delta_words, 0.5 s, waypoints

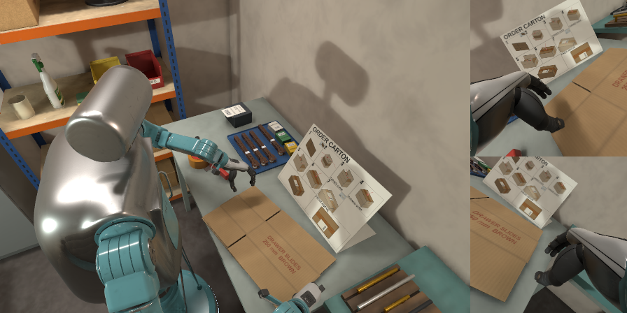R 191 936 340, 4 97 24, 82 -17 54, 47, tips 15 18 124, 21 78 125, 4 81 125. L 15 900 760, 17 95 -26, -92 6 -39, 60, tips 15 -10 125, 21 -85 126, 4 -86 125. Base. Camera 1795, -1 70 72, 100 2 0

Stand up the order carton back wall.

R right 63 up 9 away 57 tipnear 13 cw 1 tipleft 2 open 8t499494500i500503500m500500500 L left 68 down 32 away 25 tipaway 14 ccw 19 tipleft 12 open 5t500504500i500498500m500499500 B500500500
